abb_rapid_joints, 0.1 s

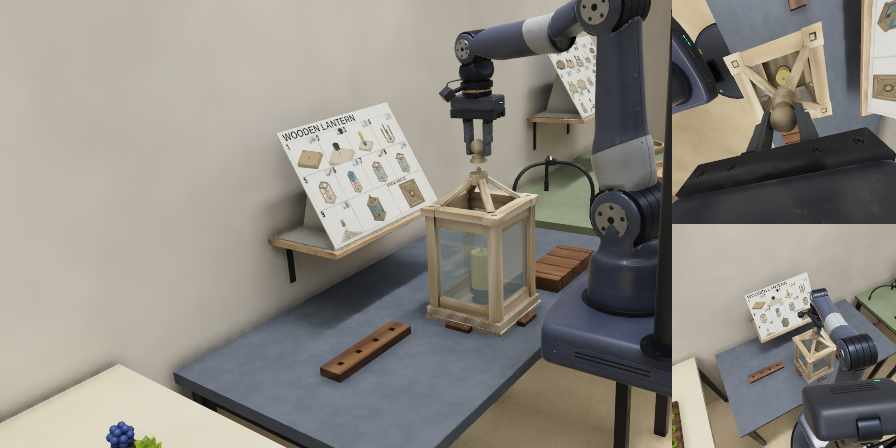R joints 15 13 84 0 83 75, 429 -101 1116, 0 0 -100, 100 0 0, 32. Torso joints 494. Base. Camera -339 1213 1462, 65 -70 -31, -75 -66 -9
MoveAbsJ [15.3,12.9,84.1,-0.2,82.9,74.9], vmax, fine, tool0;
g_MoveTo 31.9;
Set_torso [493.6];
Set_base [0.0,0.0,0.0];

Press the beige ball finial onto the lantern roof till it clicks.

MoveAbsJ [15.2,13.0,84.3,-0.2,82.6,75.0], vmax, fine, tool0;
g_MoveTo 0.0;
Set_base [-0.1,0.0,0.0];
